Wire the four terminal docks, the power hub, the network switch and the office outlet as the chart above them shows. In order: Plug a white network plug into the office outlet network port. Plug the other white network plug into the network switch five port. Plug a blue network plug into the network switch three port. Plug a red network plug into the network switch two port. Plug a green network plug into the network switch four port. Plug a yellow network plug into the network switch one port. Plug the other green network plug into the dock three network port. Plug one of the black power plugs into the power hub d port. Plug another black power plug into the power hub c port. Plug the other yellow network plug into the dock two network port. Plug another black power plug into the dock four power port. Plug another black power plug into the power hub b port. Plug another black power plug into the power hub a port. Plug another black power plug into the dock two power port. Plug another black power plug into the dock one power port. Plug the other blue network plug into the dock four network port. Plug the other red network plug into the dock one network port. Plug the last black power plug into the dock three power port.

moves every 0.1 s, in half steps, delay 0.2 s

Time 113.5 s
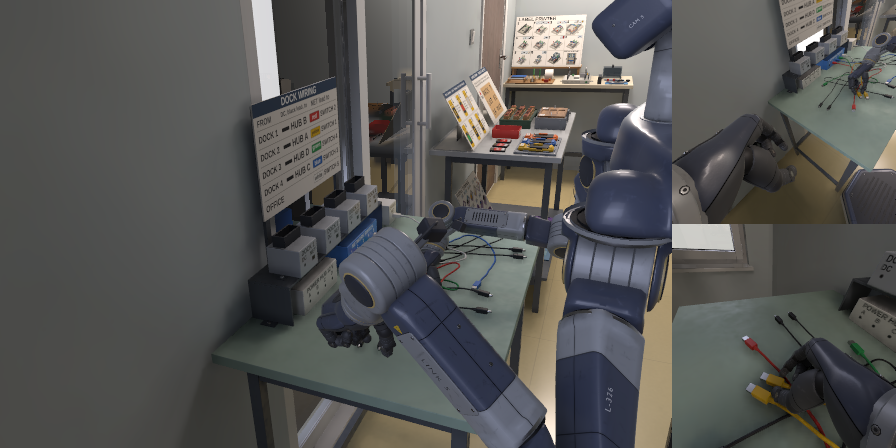C522 R550675530520586453408499460007t515531624i515563625m506543574r490540566l479539560e634638538 L509611405529593524563500423014t515474624i516432626m506457574r490459566l479461559e552619337

R506508497500498498500t500503500i500501500
Rt500504500i500501500
Rt500508497i501490497m500500499r500500499l500500499
Rt501518493i503479493m500500497r500500497l501500497
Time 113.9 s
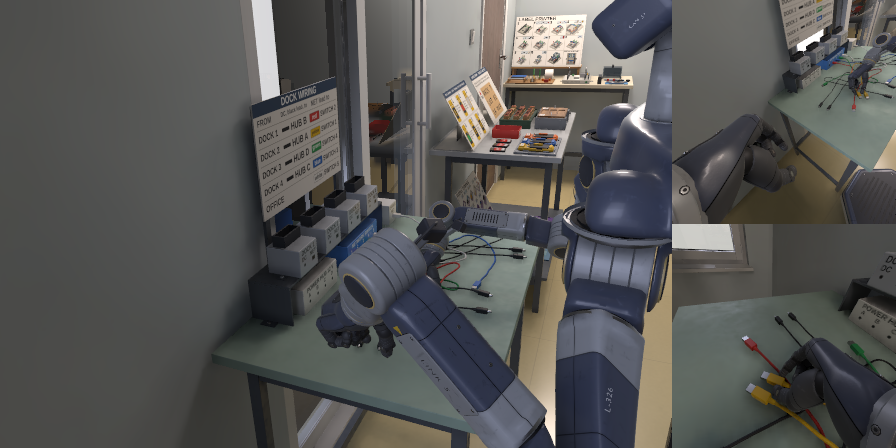C522 R550675530520586453408499460004t515534624i515562625m506543574r490540566l479539560e634638538 L509611405529593524563500423014t515474624i516432626m506457574r490459566l479461559e552619337

Rt503525489i505471488
Rm500500497r500500497l501501497
Rm500500497r500500497l501500497
Rm500500497l501500498
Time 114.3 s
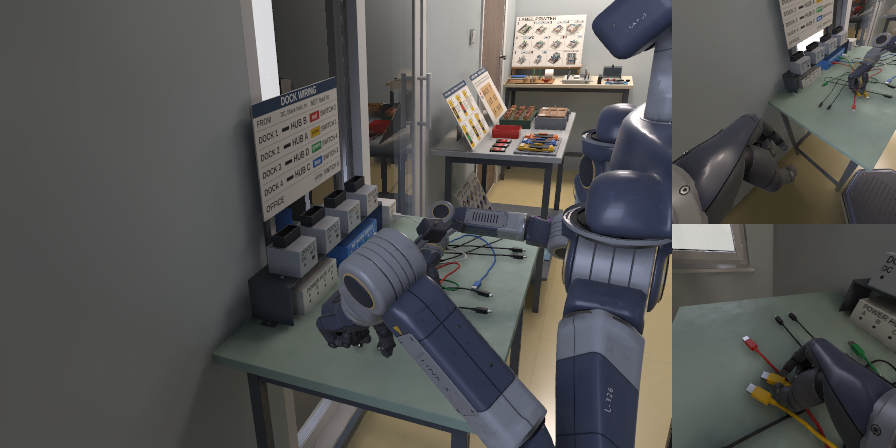C522 R550675530520586453408499460000t515537623i515561625m506544572r490540564l479539557e634638538 L509611405529593524563500423014t515474624i516432626m506457574r490459566l479461559e552619337

Rm500500497r500500497l500500498
Ri504472487m500500497l500500498
hold
Rt503524489m500500497r500501497l500501498
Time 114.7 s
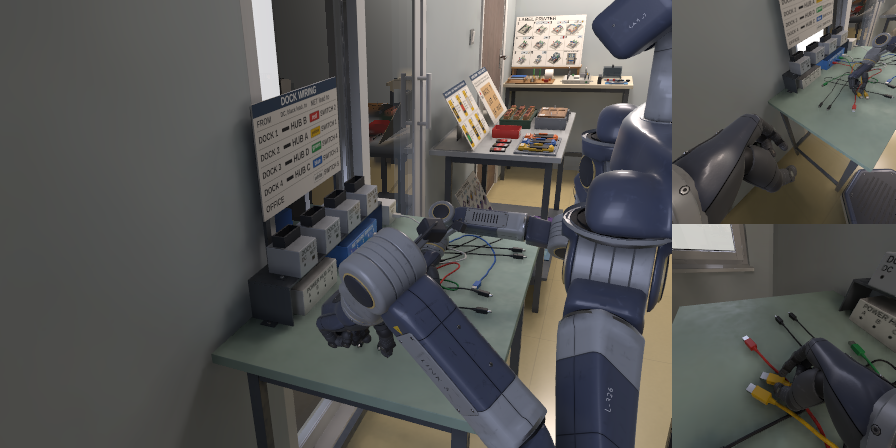C522 R550675530520586453408499460000t515537623i516561625m506544568r490540561l479539555e634638538 L509611405529593524563500423014t515474624i516432626m506457574r490459566l479461559e552619337

hold
hold
Rm500501498r500501499l500501499
hold
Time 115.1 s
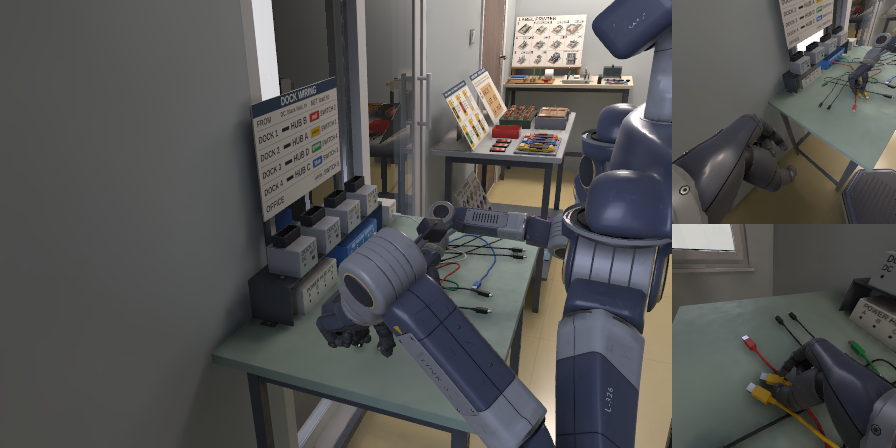C522 R550675530520586453408499460000t515537623i517561625m506544564r490541557l479540552e634638538 L509611405529593524563500423014t515474624i516432626m506457574r490459566l479461559e552619337

hold
R504494498500500498500r499501499l500501500
R504478500500502498500e505492509
R499452512500514500500e513488511
R494436524500528500500
R491432535498540500500
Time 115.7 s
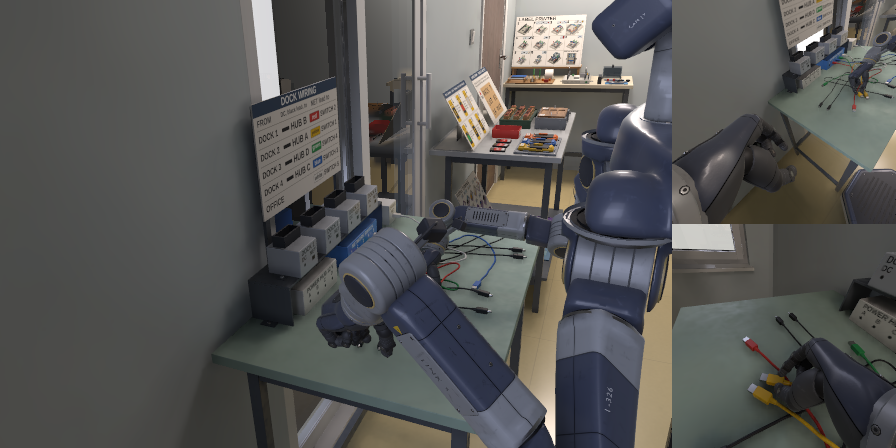C522 R550673530520586453408500461001t514537623i518560625m506545563r490542556l478542551e634637539 L509611405529593524563500423014t515474624i516432626m506457574r490459566l479461559e552619337

R488436543498550500500
R486446547498554500500
R484458547498554500500e521500494
R484468547500554500500e519502492
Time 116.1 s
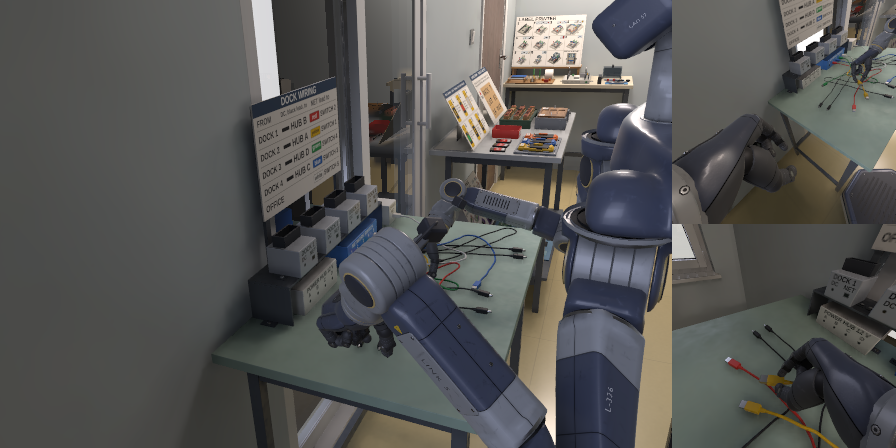C522 R548659537506585448401500489000t513537623i518560625m506545563r490542556l478542551e639636539 L509611405529593524563500423014t515474624i516432626m506457574r490459566l479461559e552619337

R486474545500554502500e515508487
R486480545498556502500
R486486545498556500500
R484492543500554500500
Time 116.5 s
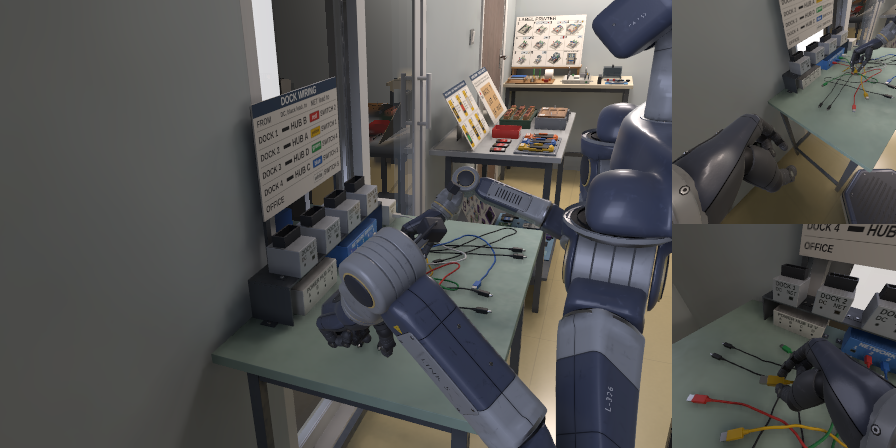C522 R543651547484585450404500530000t512537623i518560625m506545563r490542556l478542551e643637537 L509611405529593524563500423014t515474624i516432626m506457574r490459566l479461559e552619337

R484496543500554502500
R484498543500556502500
R484500543500556500500
R482504541500554500500e478510494
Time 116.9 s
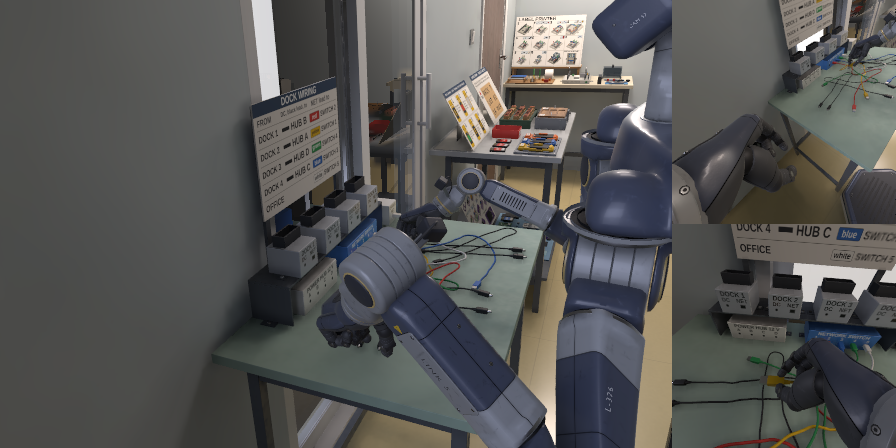C522 R538649558464584460425500566000t512537623i518560625m506545563r490542556l478542551e642640533 L509611405529593524563500423014t515474624i516432626m506457574r490459566l479461559e552619337

R482506541502554500500t507525490i503473488r500501500e472508495
R482510541502556502500e465508493
R482514541500556502500e460506496
R482520541500554500500
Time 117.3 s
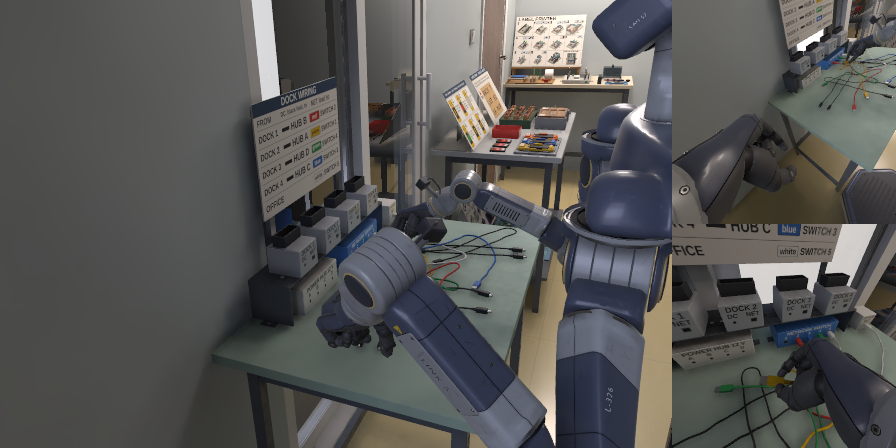C522 R534650568451584478458499591000t512537623i517560625m506545563r490543556l478542551e638642532 L509611405529593524563500423014t515474624i516432626m506457574r490459566l479461559e552619337

R482528541500554500500
R482538541500554500500
R480544540502554500500
R478548540502550500500e441484513
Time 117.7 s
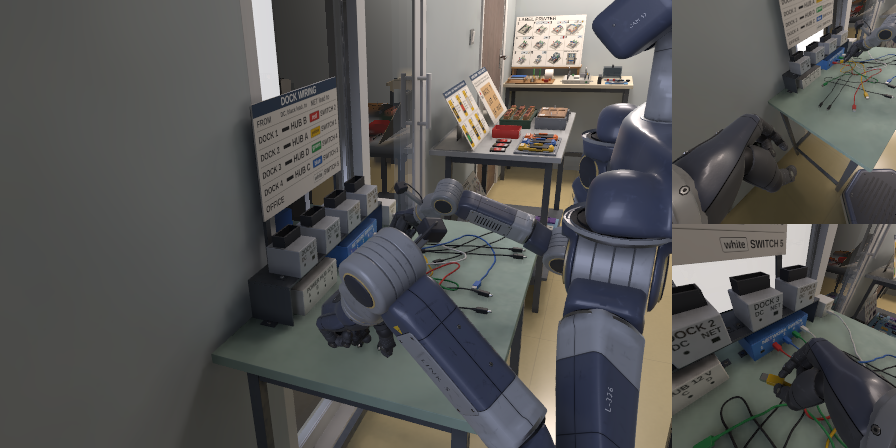C522 R529654578445584500499500600001t515536624i516559625m506545563r490543556l478542551e628643531 L509611405529593524563500423014t515474624i516432626m506457574r490459566l479461559e552619337

R474548540502546500500t503526488e438478516
R471542535502536502500e436474514
R467532529502524502500
R470522521500512500500
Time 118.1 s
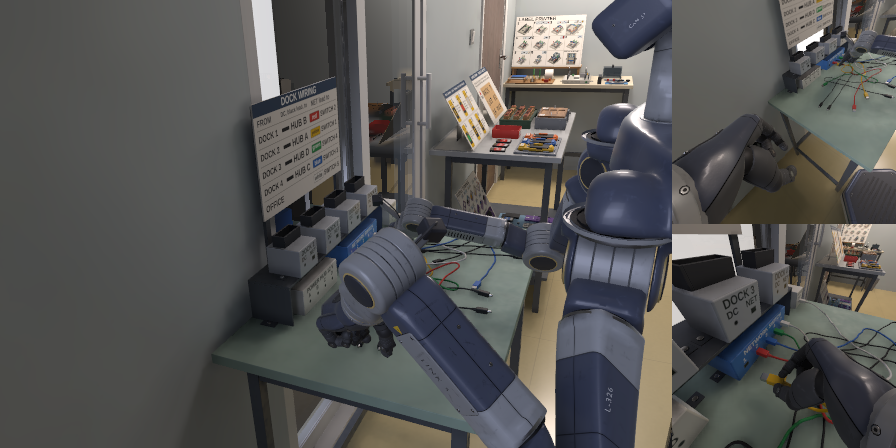C522 R524665588449584521536499593001t515536624i516560625m506545563r490543556l478542551e615640533 L509611405529593524563500423014t515474624i516432626m506457574r490459566l479461559e552619337

R477512514500504500500
R489504507
Rt502526489
R502498500500500500500
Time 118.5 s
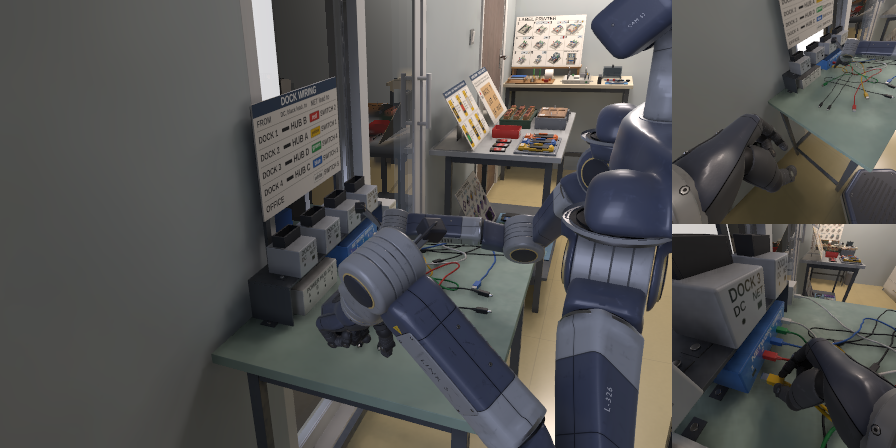C522 R517670593451583527546499589001t515536624i516560625m506545563r490543556l478542551e605636535 L509611405529593524563500423014t515474624i516432626m506457574r490459566l479461559e552619337

hold
hold
hold
R498498504504498504500t502526488
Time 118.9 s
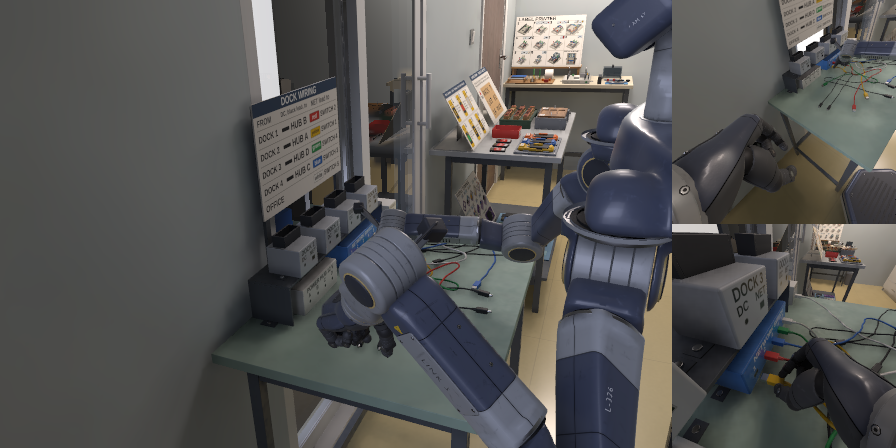C522 R516671593451583527547498588001t514536624i516560625m506545563r490543556l478542551e605635535 L509611405529593524563500423014t515474624i516432626m506457574r490459566l479461559e552619337

R495498510505496509500
R495498508505496509500
R493498505
R494498503
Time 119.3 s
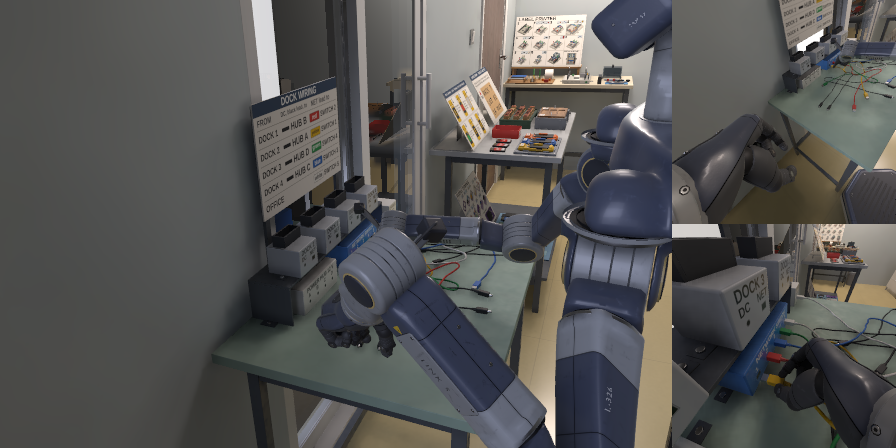C522 R515670594449581528545498589001t513536624i516560625m506545563r490543556l478542551e605636535 L509611405529593524563500423014t515474624i516432626m506457574r490459566l479461559e552619337

R494498503
hold
hold
hold
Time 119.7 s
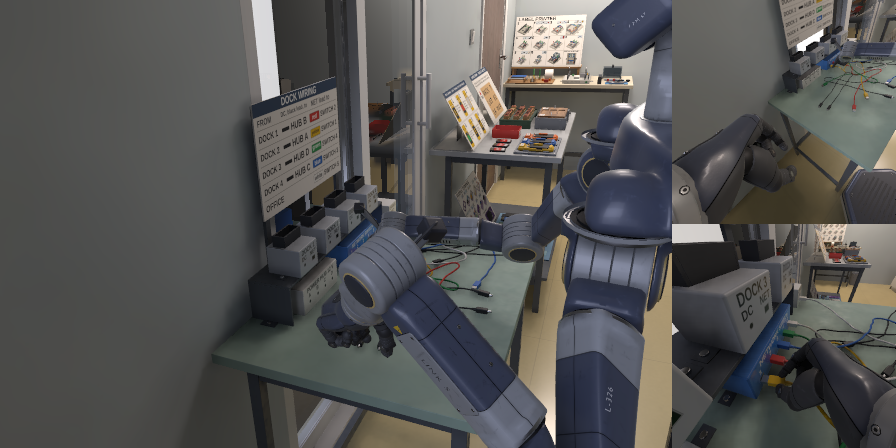C522 R514670595447580529545498589000t511537623i516560625m506545563r490543556l478542551e605635535 L509611405529593524563500423014t515474624i516432626m506457574r490459566l479461559e552619337

hold
hold
hold
R504500496
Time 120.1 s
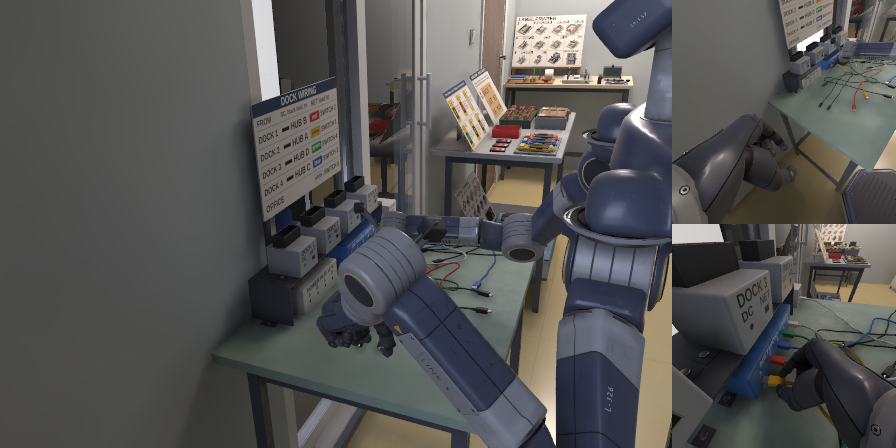C522 R514670596447580529545498589000t511537623i516560625m506545563r490543556l478542551e605635535 L509611405529593524563500423014t515474624i516432626m506457574r490459566l479461559e552619337

R509500493
R515500493500498500500
R515498493
R512498497
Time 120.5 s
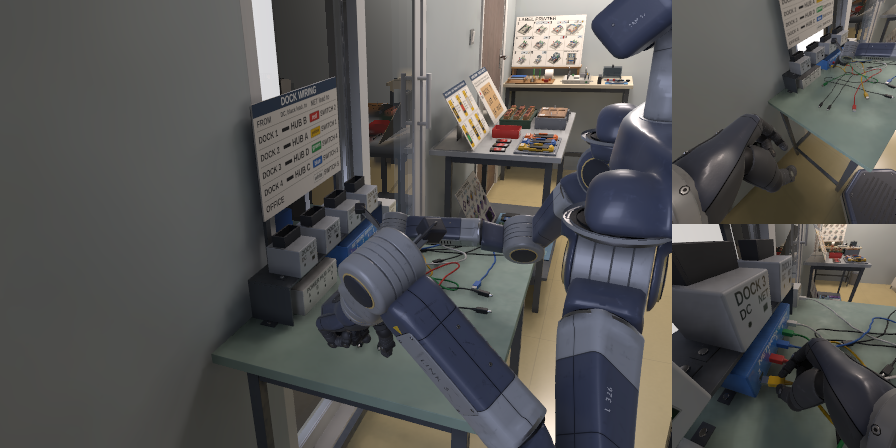C522 R515670594447580528544498590000t511537623i516560625m506545563r490543556l478542551e605636535 L509611405529593524563500423014t515474624i516432626m506457574r490459566l479461559e552619337

hold
hold
hold
R500498500498506502500
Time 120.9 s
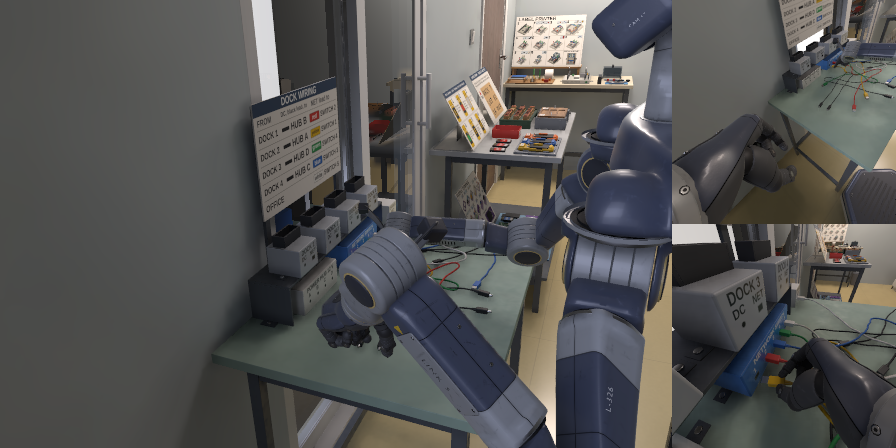C522 R517670594447580528544498590000t511537623i516560625m506545563r490543556l478542551e608637534 L509611405529593524563500423014t515474624i516432626m506457574r490459566l479461559e552619337

R498498500496512504500
R498500502496514504500
R498500502496516504500
R498498502496516504500
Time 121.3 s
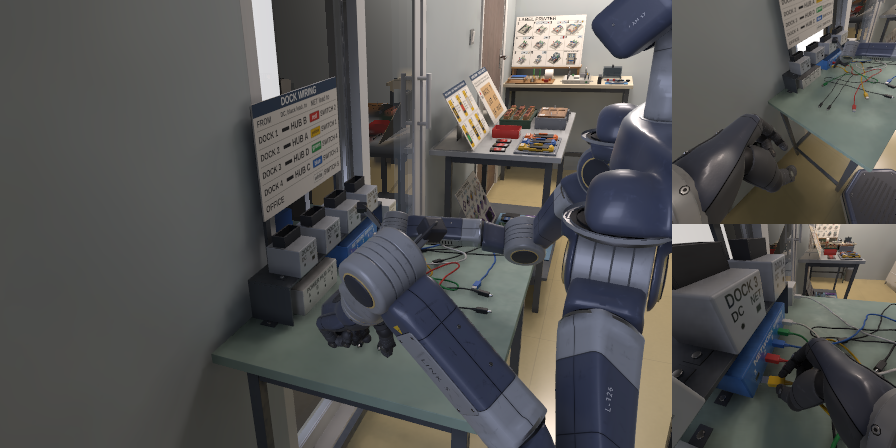C522 R516670594447580530549500587000t511537623i516560625m506545563r490543556l478542551e606637534 L509611405529593524563500423014t515474624i516432626m506457574r490459566l479461559e552619337

R498496502496514504500
R498498504496510502500
R496500502
R494498503
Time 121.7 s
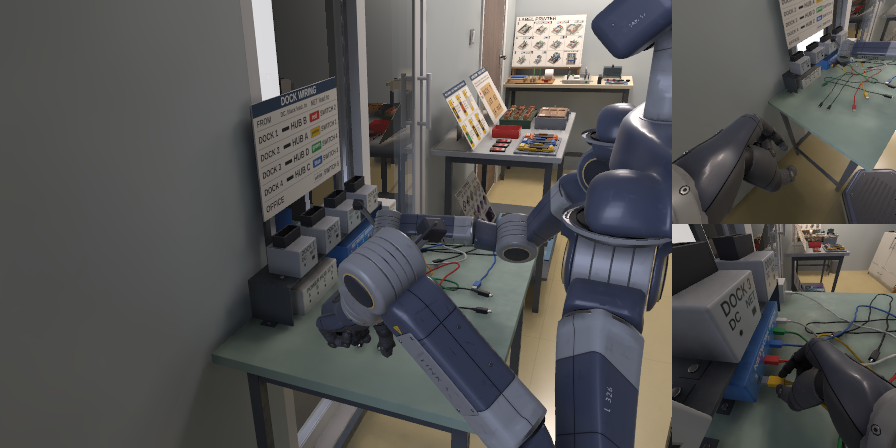C522 R515670595449579533559504581000t511537623i516560625m506545563r490543556l478542551e601635534 L509611405529593524563500423014t515474624i516432626m506457574r490459566l479461559e552619337

R496498504
R498498502
R500500500t506524490i505472487
hold
